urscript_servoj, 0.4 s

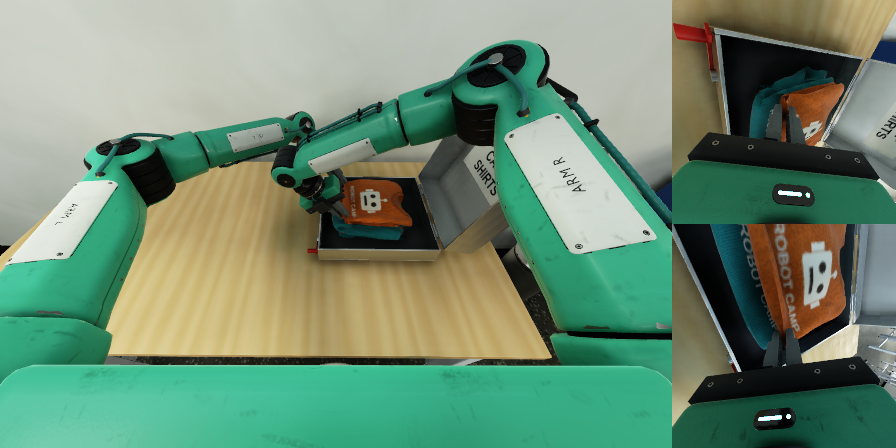R joints 106 -3 -121 86 100 -95 81, 561 -17 110, 7 -58 -81, -2 -82 58, 7. L joints 87 19 -96 67 -61 61 37, 708 -16 108, -6 -57 -82, -1 -82 57, 7. Torso joints 594. Base. Head 0 50. Camera 134 1 580, 64 0 -77, 0 -100 0
servoj([1.8581, -0.0477, -2.1177, 1.4970, 1.7499, -1.6530, 1.4080]) # right
rq_move(240) # right
servoj([1.5188, 0.3297, -1.6779, 1.1608, -1.0561, 1.0586, 0.6386]) # left
rq_move(238) # left
set_torso([0.594])
set_base([0.000, 0.000, 0.0000])
set_head([0.0016, 0.8737])

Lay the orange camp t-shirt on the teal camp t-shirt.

servoj([1.8541, -0.0602, -2.1135, 1.4825, 1.7523, -1.6587, 1.4071]) # right
rq_move(242) # right
servoj([1.5179, 0.3413, -1.6765, 1.1667, -1.0554, 1.0609, 0.6330]) # left
rq_move(242) # left
set_base([0.000, 0.000, -0.0001])
